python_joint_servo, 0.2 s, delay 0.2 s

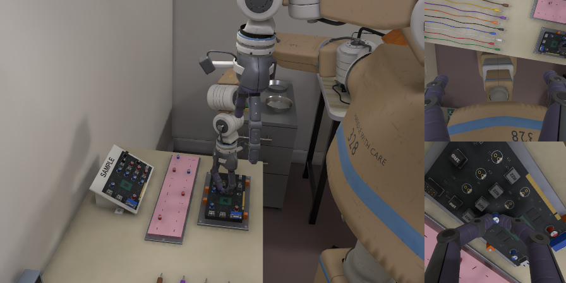R joints 79 56 -110 108 -63 -15 16, 311 -362 39, 0 0 -100, -55 84 0, 3, tips 0 -9 145, 0 10 146. L joints 158 -16 -133 74 -32 78 -73, 347 9 470, 0 0 -100, 0 -100 0, 126, tips 0 75 146, 0 -74 147. Torso joints 570. Base. Camera 493 626 848, -12 -83 -54, -99 11 6
right.servo_j([1.377, 0.971, -1.918, 1.879, -1.102, -0.262, 0.287])
right.gripper.move(0.003)
right.move_thumb(0.000, -0.009, 0.145)
right.move_index(0.000, 0.010, 0.146)
left.servo_j([2.753, -0.275, -2.324, 1.288, -0.552, 1.357, -1.266])
left.gripper.move(0.126)
left.move_thumb(0.000, 0.075, 0.146)
left.move_index(0.000, -0.074, 0.147)
torso.move(0.570)
base.move(0.000, 0.000, 0.000)

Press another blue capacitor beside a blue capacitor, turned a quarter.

right.servo_j([1.402, 0.983, -1.908, 1.909, -1.135, -0.252, 0.309])
right.gripper.move(0.004)
right.move_thumb(0.000, -0.012, 0.145)
right.move_index(0.000, 0.012, 0.146)
left.servo_j([2.755, -0.274, -2.323, 1.290, -0.552, 1.357, -1.266])
